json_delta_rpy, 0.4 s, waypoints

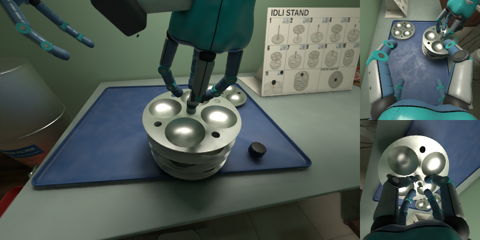R 330 -47 160, 21 8 -97, 96 -19 19, 30, tips 0 -22 123, 21 0 123, 0 22 123, -21 0 123. L 439 130 242, -2 -79 -62, -71 -43 56, 114, tips 0 64 123, 63 0 123, 0 -64 123, -64 0 123. Base. Head -6 42. Camera 160 -9 256, 74 -8 -67, -10 -99 0

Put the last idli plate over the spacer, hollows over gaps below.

{"right": {"position": {"x": -0.2, "y": 0.2, "z": 35.6}, "index": {"index_x": 0.6, "index_y": 0.0, "index_z": -0.1}, "middle": {"middle_x": 0.0, "middle_y": 0.6, "middle_z": -0.2}, "ring": {"ring_x": -0.6, "ring_y": 0.0, "ring_z": 0.0}}, "left": {"position": {"x": -0.1, "y": 0.0, "z": 0.1}, "thumb": {"thumb_x": 0.0, "thumb_y": 0.0, "thumb_z": 0.2}, "index": {"index_x": 0.3, "index_y": 0.0, "index_z": -0.1}, "middle": {"middle_x": 0.0, "middle_y": -0.1, "middle_z": 0.0}, "ring": {"ring_x": 0.6, "ring_y": 0.0, "ring_z": 0.1}}}
